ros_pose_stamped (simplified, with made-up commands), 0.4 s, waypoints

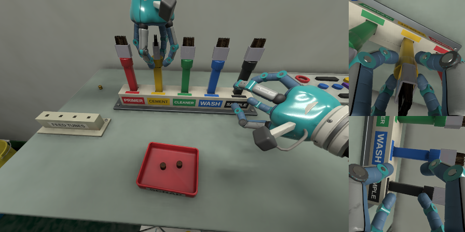R 401 -84 108, 78 56 -27, 56 -45 70, 49, tips 0 -31 123, 31 0 123, 0 31 123, -31 0 123. L 454 129 140, 0 1 -100, -98 18 0, 33, tips 0 23 123, 23 0 123, 0 -24 123, -23 0 123. Base. Head 12 46. Camera 155 17 269, 68 15 -72, 22 -98 0
right_pose: {position: {x: 0.4014, y: -0.0836, z: 0.1078}, orientation: {x: 0.601, y: 0.523, z: 0.602, w: 0.058}}
right_gripper: {position: 0.0488}
right_thumb: {thumb_x: 0.0000, thumb_y: -0.0313, thumb_z: 0.1227}
right_index: {index_x: 0.0314, index_y: 0.0000, index_z: 0.1230}
right_middle: {middle_x: 0.0000, middle_y: 0.0309, middle_z: 0.1225}
right_ring: {ring_x: -0.0309, ring_y: 0.0000, ring_z: 0.1226}
left_pose: {position: {x: 0.4544, y: 0.1286, z: 0.1402}, orientation: {x: -0.642, y: 0.767, z: 0.003, w: 0.003}}
left_gripper: {position: 0.0333}
left_thumb: {thumb_x: 0.0000, thumb_y: 0.0230, thumb_z: 0.1226}
left_index: {index_x: 0.0233, index_y: 0.0000, index_z: 0.1226}
left_middle: {middle_x: 0.0000, middle_y: -0.0238, middle_z: 0.1228}
left_ring: {ring_x: -0.0232, ring_y: 0.0000, ring_z: 0.1226}
base: {forward: 0.0000, left: 0.0000, turn_left: 0.000}
head: {pan: 0.218, tilt: 0.802}

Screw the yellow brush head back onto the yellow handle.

right_pose: {position: {x: 0.4013, y: -0.0837, z: 0.1078}, orientation: {x: 0.601, y: 0.523, z: 0.602, w: 0.058}}
right_gripper: {position: 0.0490}
right_thumb: {thumb_x: 0.0000, thumb_y: -0.0306, thumb_z: 0.1226}
right_index: {index_x: 0.0315, index_y: 0.0000, index_z: 0.1229}
right_middle: {middle_x: 0.0000, middle_y: 0.0314, middle_z: 0.1227}
right_ring: {ring_x: -0.0311, ring_y: 0.0000, ring_z: 0.1226}
left_pose: {position: {x: 0.4548, y: 0.1286, z: 0.1403}, orientation: {x: -0.911, y: 0.413, z: 0.001, w: 0.003}}
left_gripper: {position: 0.0355}
left_thumb: {thumb_x: 0.0000, thumb_y: 0.0245, thumb_z: 0.1234}
left_index: {index_x: 0.0236, index_y: 0.0000, index_z: 0.1227}
left_middle: {middle_x: 0.0000, middle_y: -0.0238, middle_z: 0.1230}
left_ring: {ring_x: -0.0245, ring_y: 0.0000, ring_z: 0.1231}
